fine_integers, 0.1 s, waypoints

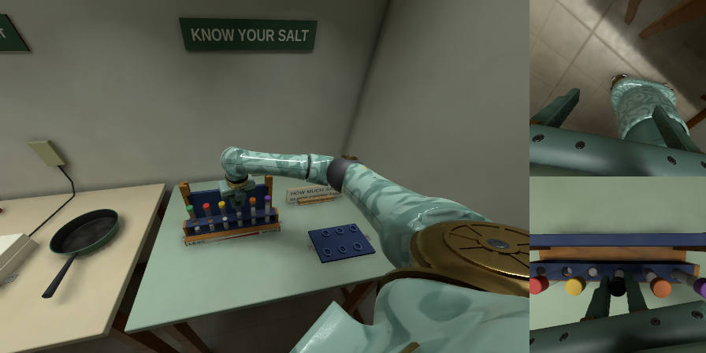R 547 -254 952, 20 -4 -98, -25 -97 -1, 22. L 278 239 761, 0 0 -100, 0 -100 0, 110. Base. Head -38 37. Camera 125 -53 1418, 63 -49 -60, -61 -79 0
54715,-25417,95219,30871,-3865,3186,2167,27813,23938,76114,-31415,1,10,11000,0,0,0,-6565,6428

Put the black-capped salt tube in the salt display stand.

54710,-25414,95254,30756,-3897,3062,3367,27816,23951,76109,-31416,0,3,11000,-10,34,8,-6409,6563
